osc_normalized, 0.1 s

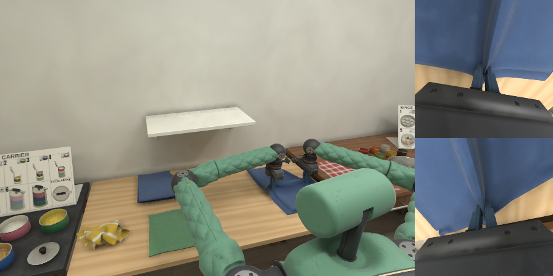R 767 -334 46, 3 1 -100, 100 8 3, 8. L 750 -132 48, 4 1 -100, -100 -8 -4, 7. Base. Camera -326 397 850, 90 -15 -41, -17 -98 -2

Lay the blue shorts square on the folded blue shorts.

[0.000, -0.001, 0.075, 0.000, -0.016, 0.000, 0.89, 0.002, -0.002, 0.072, 0.006, -0.019, 0.000, 0.92, 0.000, 0.000, 0.000]
